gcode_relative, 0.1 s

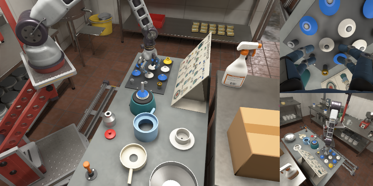R 724 -165 860, 0 0 -100, 100 -1 0, 59, tips 19 -38 138, 18 38 138, -18 37 138, -18 -37 138. Base. Camera 153 -955 1625, 37 60 -71, 83 -55 -3

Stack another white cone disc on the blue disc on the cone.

G91 G1 X0.2 Y0.2 Z-3.2 A-0.1 B0.2 C0.1 S59.0
